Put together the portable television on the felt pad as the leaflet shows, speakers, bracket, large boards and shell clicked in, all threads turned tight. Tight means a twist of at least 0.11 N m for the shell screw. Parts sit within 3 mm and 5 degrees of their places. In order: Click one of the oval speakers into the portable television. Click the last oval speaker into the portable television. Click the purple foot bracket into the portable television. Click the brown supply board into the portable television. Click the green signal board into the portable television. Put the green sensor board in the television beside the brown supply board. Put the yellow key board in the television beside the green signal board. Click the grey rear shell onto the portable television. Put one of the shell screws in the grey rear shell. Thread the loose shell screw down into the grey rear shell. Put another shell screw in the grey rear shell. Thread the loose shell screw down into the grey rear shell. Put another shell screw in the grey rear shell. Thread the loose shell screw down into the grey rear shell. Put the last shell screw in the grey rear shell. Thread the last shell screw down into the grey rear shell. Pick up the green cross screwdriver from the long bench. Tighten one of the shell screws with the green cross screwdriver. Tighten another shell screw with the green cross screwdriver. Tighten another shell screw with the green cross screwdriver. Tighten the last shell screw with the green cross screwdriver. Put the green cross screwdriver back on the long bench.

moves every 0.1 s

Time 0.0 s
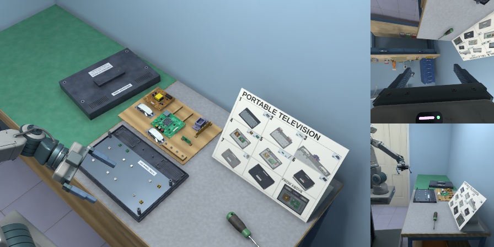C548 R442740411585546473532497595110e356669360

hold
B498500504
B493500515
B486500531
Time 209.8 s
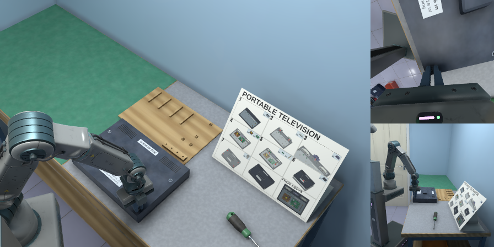C548 R458807429499600500586501551008e411679402

R500500500499560499500
R500500500499560499500
R500500500500559500500e496498514
R500500500500559500500
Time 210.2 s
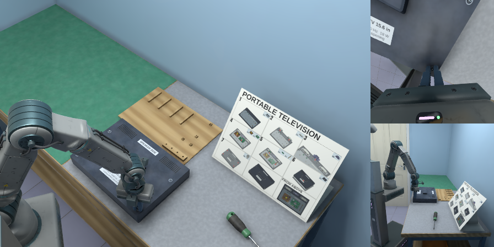C548 R458807429500600500595500469008e409678409

R500500500500559500500
R500500500499560500500
R500500500500560500500
R500500500500559500500
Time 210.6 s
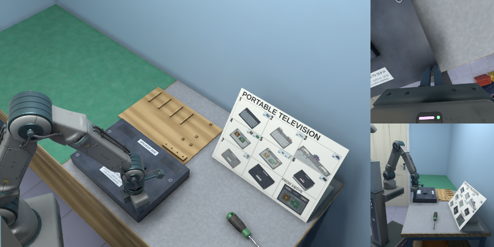C548 R458807429500600500540500408008e407678416

R500500500500559500500e497500513
R500500500499560500500
R500500500499560500500
R500500500499559500500
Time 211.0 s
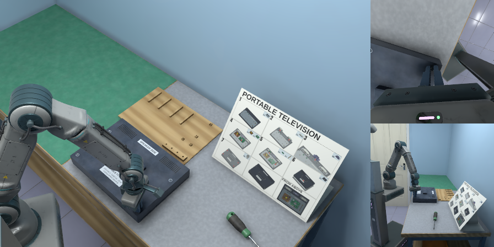C548 R458807429499600500458500409008e406678422

R500500500500559500500
R500500500500560500500e497501514
R500500500500560500500
R500500500499559500500
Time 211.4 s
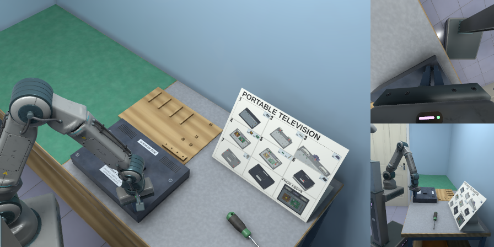C548 R458807429499600500404499471008e405679428

R500500500499559500500
R500500500499560499500
R500500500500560499500
R500500500500559500500e496505517
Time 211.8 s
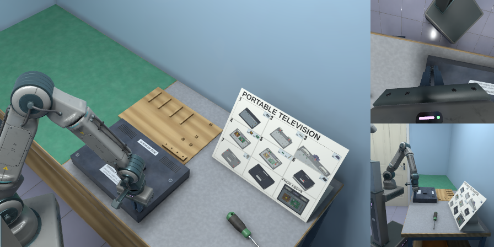C548 R457807429500600500415500553008e403680437

R500500500500555500500
R500500500499536500500
R500500500499515500500
hold
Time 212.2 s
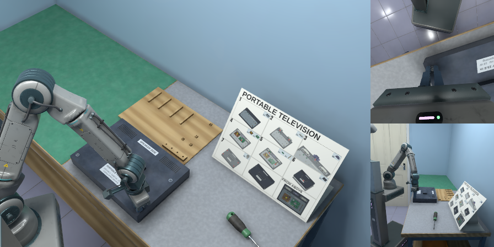C548 R457807429499600500445500583008e402682442

hold
R500500500500499500510
R500500500500500500508
hold
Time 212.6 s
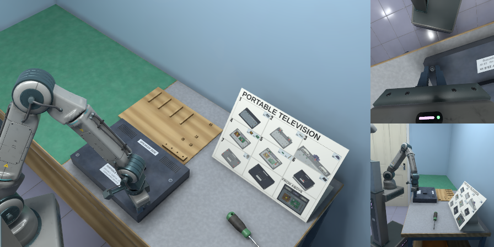C548 R457807429499600500445500583016e402682442

hold
R500500500500496500500
R500500500500476500500
R500500500500454500500
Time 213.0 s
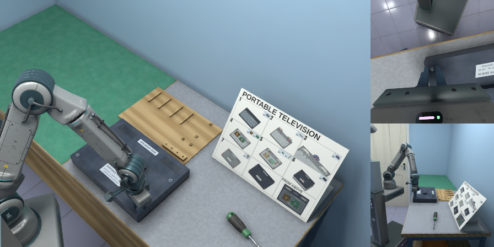C548 R457807429499600499428500570016e402682441

R500500500501443500500
R500500500501441500500e505493477
R500500500500440500500
R500499500500440500500
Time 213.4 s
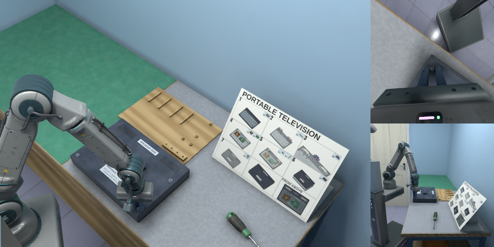C548 R458807429500600500400500503016e404679433

R500500500500441500500
R500500500501441500500
R500500500501440500500
R500499500500440500500
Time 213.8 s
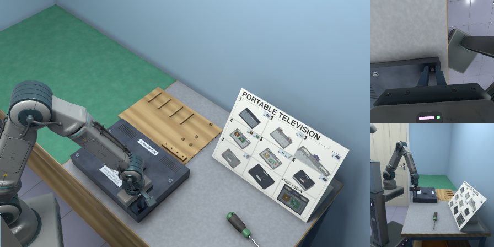C548 R458807429500600500439500420016e405678426

R499500500500441500500e504499482
R499500500500441501500
R500500499500441501500
R500500500500440500500
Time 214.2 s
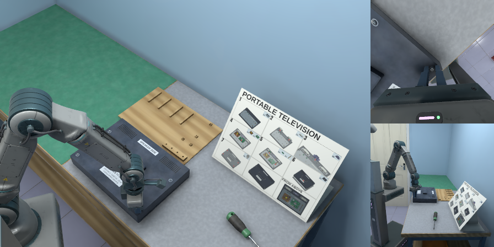C548 R458807429499600500519500402016e407678419

R500500501500440500500
R500500500500440500500
R500500500500441500500e505501481
R500500500500441500500
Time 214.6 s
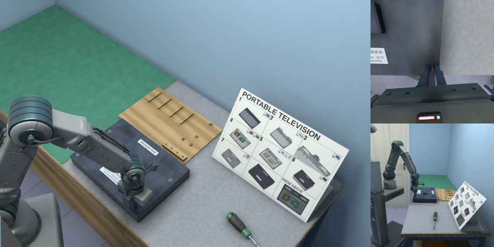C548 R458807429500600500580500441016e408678412

R500500499500441501500
R500500500500441501500
R500500501501441500500
R500500500501440500500
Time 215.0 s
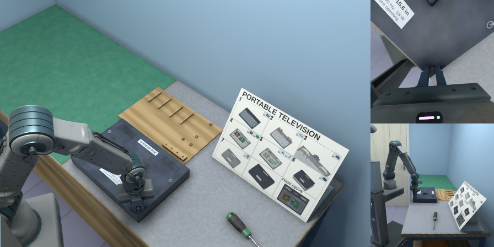C548 R458807429500600500595500531016e410679405

R499500500500440500500
R500500500500440500500
R500500500500441500500e506506478
R500500499501445500500
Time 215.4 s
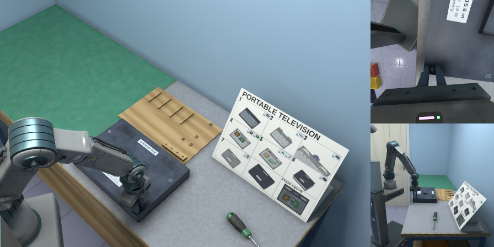C548 R458807429500600500540500591016e412680398

R500500500501464500500
R500500500500485500500
R500500501
hold
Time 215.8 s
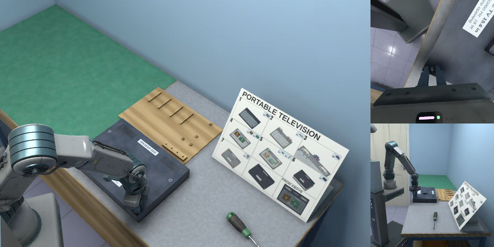C548 R458807429500600500519500598016e413681394

R500500500500501500484
hold
hold
hold
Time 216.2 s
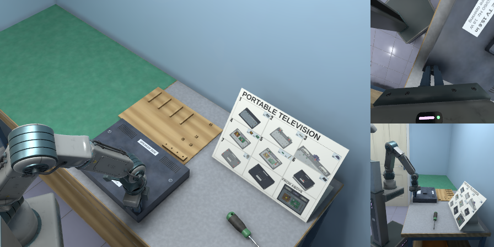C548 R458807429500600500519500598008e413681394

R500500500500504500500
R500500500500523500500
R500500500500545500500
R500500500500557500500
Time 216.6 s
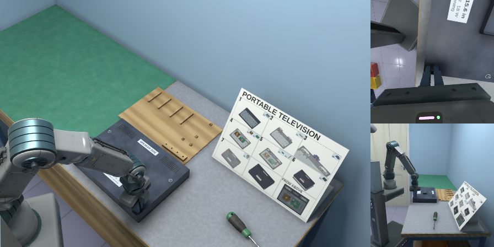C548 R458807429500600500558500582008e412680398

R500500500500560500500
R500500500500560500500
R500500500500559500500
R500500500500559500500
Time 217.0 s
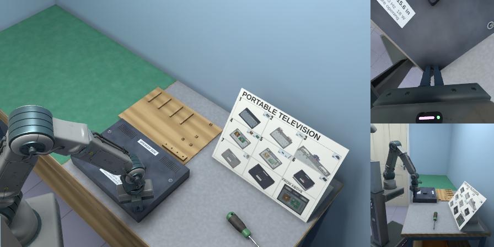C548 R458807429500600500599500511008e410679405

R500500500499559500500
R500500500499560500500
R500500500500560500500e497499514
R500500500500559500500
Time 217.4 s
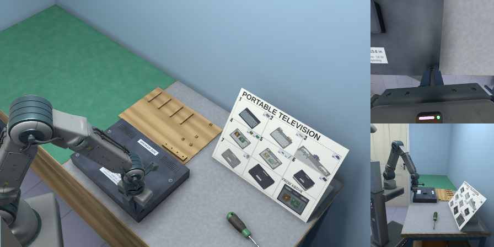C548 R458808429500600500574500433008e408678413

R500500500500559500500
R500500500499560500500
R500500500499560500500
R500500500500559500500
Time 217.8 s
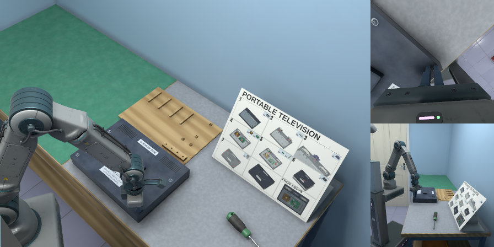C548 R458808429499600500499500400008e407678419

R500500500500559499500e496501513
R500500500499560500500
R500500500500560500500
R500500500500559500500
